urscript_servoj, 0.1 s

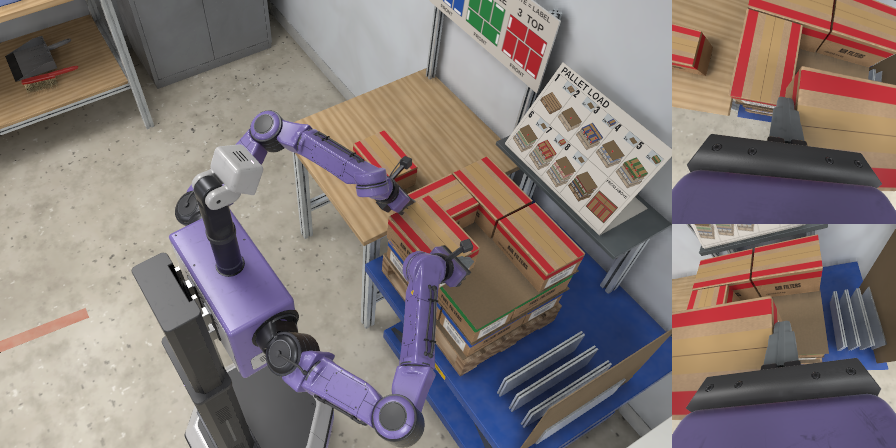R joints 127 73 72 123 49 74 34, 563 -273 388, 79 6 -62, 5 -100 -4, 0. L joints 116 14 87 90 50 97 48, 562 -43 387, 61 -6 -79, -4 -100 5, 0. Torso joints 682. Base. Camera -163 -819 1705, 32 51 -80, 84 -55 -2
servoj([2.2167, 1.2814, 1.2496, 2.1441, 0.8531, 1.2876, 0.5889]) # right
rq_move(255) # right
servoj([2.0202, 0.2443, 1.5151, 1.5780, 0.8644, 1.6864, 0.8368]) # left
rq_move(255) # left
set_torso([0.682])
set_base([0.000, 0.000, 0.0000])

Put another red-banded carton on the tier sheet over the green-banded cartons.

servoj([2.2191, 1.2732, 1.2527, 2.1513, 0.8521, 1.2913, 0.5990]) # right
servoj([2.0230, 0.2355, 1.5191, 1.5779, 0.8647, 1.6866, 0.8426]) # left
rq_move(254) # left
set_base([0.000, 0.000, -0.0184])
